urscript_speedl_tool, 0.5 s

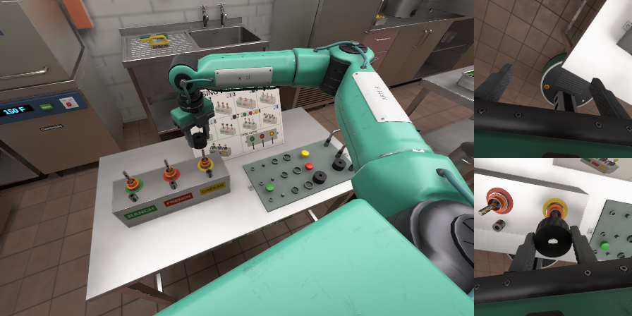R -120 409 443, 0 100 0, 74 0 67, 48. L -528 375 93, 0 100 0, 74 0 67, 110. Base. Head -27 48. Camera 650, 0 75 66, 100 0 0

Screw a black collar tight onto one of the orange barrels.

speedl(in_tool([0.095, -0.219, -0.036, -0.01, 0.00, -0.40]), a=5) # right
rq_move(165) # right
speedl(in_tool([0.000, -0.001, 0.000, 0.00, 0.00, 0.00]), a=5) # left
rq_move(0) # left
set_base([0.000, 0.000, 0.000])
set_head([0.00, 0.00])
